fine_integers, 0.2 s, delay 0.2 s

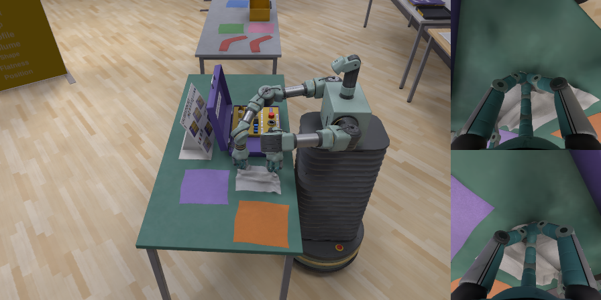R 534 82 14, -2 2 -100, -96 -26 1, 0, tips 0 2 145, 11 4 137, 2 11 145. L 358 93 16, 3 1 -100, -88 48 -2, 1, tips 0 10 146, 6 -2 148, -8 -4 146. Base. Camera 475 1464 1354, 8 -75 -66, -100 -7 -4
53360,8232,1394,-24949,19056,386,32,0,171,14460,1056,392,13743,215,1130,14522,35790,9281,1632,-15943,26728,-137,93,0,991,14611,607,-224,14789,-800,-418,14630,0,0,0

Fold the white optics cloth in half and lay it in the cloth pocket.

53369,8201,1770,-24956,19066,394,0,0,-26,14644,1653,949,14668,30,28,14638,35782,9417,1927,-15959,26705,-53,4007,0,-1822,12650,-3027,1785,11137,2744,1594,11373,1,10,0
